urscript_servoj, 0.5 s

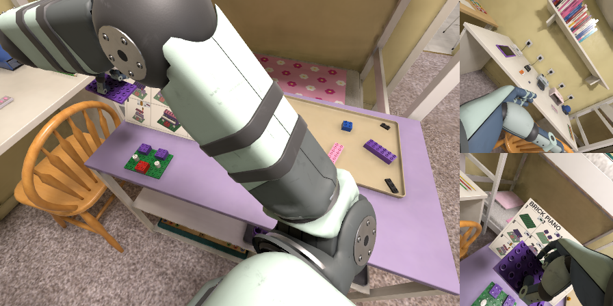R joints 143 -11 12 74 46 -42 47, 616 -194 265, 16 11 -98, 40 -92 -3, 23, tips 13 14 91, 13 63 91, 5 37 57, -8 35 51. L joints 150 38 -21 142 -67 50 17, 501 260 257, 78 -62 9, -61 -73 31, 81, tips 13 10 103, 18 -89 104, 3 -89 105, -11 -90 102. Torso joints 624. Base. Head -47 53. Camera 104 -54 589, 40 -44 -80, -74 -68 0
servoj([2.5028, -0.1903, 0.2097, 1.2841, 0.8040, -0.7384, 0.8222]) # right
rq_move(182) # right
set_thumb([0.013, 0.014, 0.091]) # right
set_index([0.013, 0.063, 0.091]) # right
set_middle([0.005, 0.037, 0.057]) # right
set_ring([-0.008, 0.035, 0.051]) # right
servoj([2.6164, 0.6715, -0.3623, 2.4727, -1.1716, 0.8665, 0.2937]) # left
rq_move(0) # left
set_thumb([0.013, 0.010, 0.103]) # left
set_index([0.018, -0.089, 0.104]) # left
set_middle([0.003, -0.089, 0.105]) # left
set_ring([-0.011, -0.090, 0.102]) # left
set_torso([0.624])
set_base([0.000, 0.000, 0.0000])
set_head([-0.8274, 0.9277])

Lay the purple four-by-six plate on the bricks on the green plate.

servoj([2.3019, -0.1766, 0.2357, 1.3736, 0.7875, -0.6331, 0.8965]) # right
rq_move(190) # right
set_thumb([0.013, 0.016, 0.090]) # right
set_index([0.014, 0.060, 0.091]) # right
servoj([2.6173, 0.6729, -0.3634, 2.4733, -1.1725, 0.8655, 0.2924]) # left
set_base([0.000, 0.000, 0.0004])
set_head([-0.8247, 0.9277])
